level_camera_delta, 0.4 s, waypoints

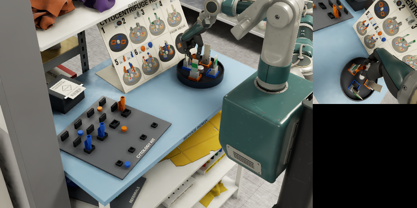R 143 991 1489, 18 98 -13, -95 21 25, 4, tips 15 33 124, 16 58 126, 6 45 63, -10 43 56, -22 42 51. Base. Camera 1113, 0 64 77, 100 0 0

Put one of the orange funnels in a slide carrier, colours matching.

R504506498504500507496t501510497i502490497m500499500r500500500l500500500 B500500500
